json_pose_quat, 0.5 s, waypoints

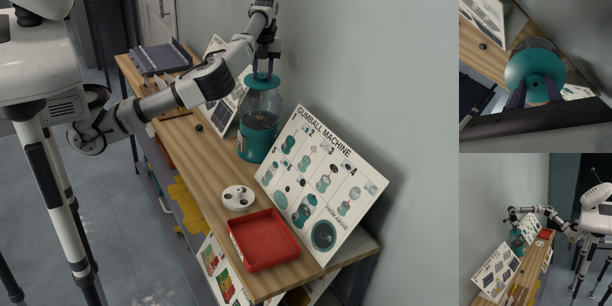R 812 93 314, 0 -1 -100, 82 -57 1, 37. Camera 197 -964 909, 34 72 -60, 91 -42 0
{"arm": {"position": [0.812, 0.093, 0.314], "rotation": [0.006, 0.886, 0.464, -0.003], "gripper": 0.037}}

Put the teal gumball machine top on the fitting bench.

{"arm": {"position": [0.774, 0.081, 0.349], "gripper": 0.000}}
